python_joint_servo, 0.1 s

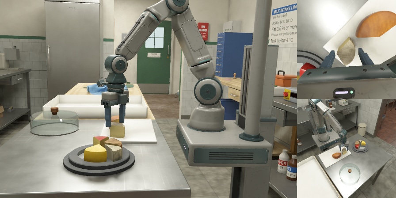R joints 16 20 35 125 -18 40 67, 442 93 67, 1 0 -100, -59 -80 0, 69. Torso joints 518. Camera 356 1150 345, -4 -98 -17, -100 3 3
arm.servo_j([0.285, 0.346, 0.604, 2.181, -0.314, 0.690, 1.172])
arm.gripper.move(0.069)
torso.move(0.518)

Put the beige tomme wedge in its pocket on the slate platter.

arm.servo_j([0.263, 0.383, 0.579, 2.189, -0.341, 0.654, 1.194])
arm.gripper.move(0.067)
